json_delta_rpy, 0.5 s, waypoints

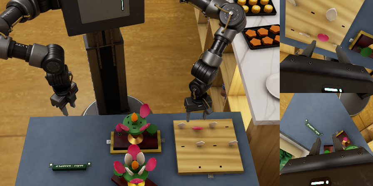R 452 -232 264, 0 1 -100, -72 69 1, 38. L 536 306 113, 10 -1 -99, -10 -100 0, 67. Base. Camera 1326 -138 1382, -61 14 -78, 25 97 -2

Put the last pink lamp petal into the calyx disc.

{"right": {"position": {"x": 0.2, "y": -0.1, "z": 0.0}}, "left": {"position": {"x": 6.9, "y": 13.9, "z": -77.9}, "rotation": {"roll": 0.1, "pitch": -1.1, "yaw": -8.0}}}
